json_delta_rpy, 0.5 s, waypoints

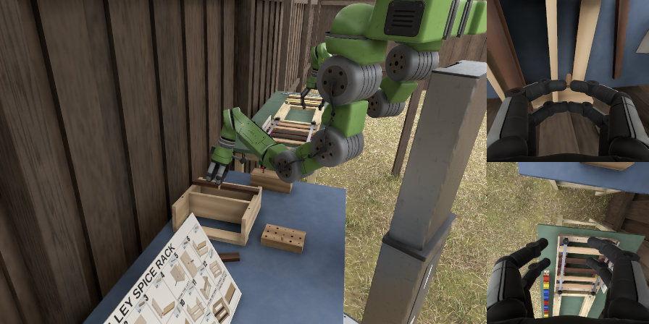R 577 -448 344, 6 -1 -100, 80 59 4, 60, tips 19 -38 146, 18 38 147, -18 38 146, -18 -38 147. L 538 225 179, 8 30 -95, -52 83 22, 3, tips 18 10 130, 18 -9 130, -18 -6 130, -18 7 129. Base. Camera -285 927 790, 62 -65 -43, -71 -70 3

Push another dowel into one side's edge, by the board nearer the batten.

{"right": {"position": {"x": 0.0, "y": 0.5, "z": 0.0}, "thumb": {"thumb_x": 0.0, "thumb_y": 0.1, "thumb_z": 0.0}, "index": {"index_x": 0.0, "index_y": -0.1, "index_z": 0.1}, "middle": {"middle_x": 0.0, "middle_y": -0.3, "middle_z": 0.0}, "ring": {"ring_x": 0.0, "ring_y": -0.2, "ring_z": 0.1}}, "left": {"position": {"x": 88.7, "y": 86.8, "z": -6.8}, "rotation": {"roll": -4.9, "pitch": -3.7, "yaw": 11.1}, "grip": 0.00, "thumb": {"thumb_x": 0.0, "thumb_y": -4.0, "thumb_z": -2.5}, "index": {"index_x": 0.0, "index_y": 6.2, "index_z": -3.4}, "middle": {"middle_x": 0.0, "middle_y": 4.7, "middle_z": -2.4}, "ring": {"ring_x": 0.0, "ring_y": -3.3, "ring_z": -2.0}}, "base": {"forward": -0.1, "left": 0.1, "turn_left": 0.0}}
